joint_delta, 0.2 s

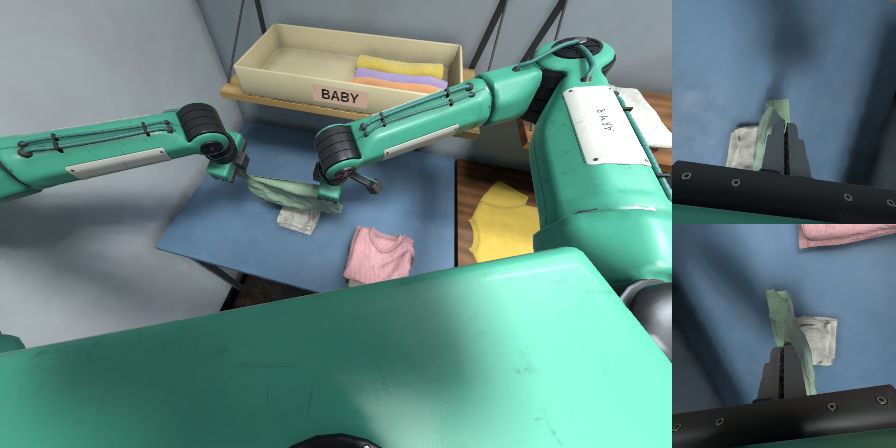R joints 93 30 -104 125 64 -80 33, 495 -70 215, 35 1 -94, -85 42 -32, 2. L joints 89 42 -98 112 65 -76 -40, 602 168 217, 36 1 -93, 85 -42 33, 2. Torso joints 675. Base. Camera 121 -12 689, 49 -9 -87, -18 -98 0

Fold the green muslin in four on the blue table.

R496503487497514530474501 L500503483510515492525501 T498 B500500500
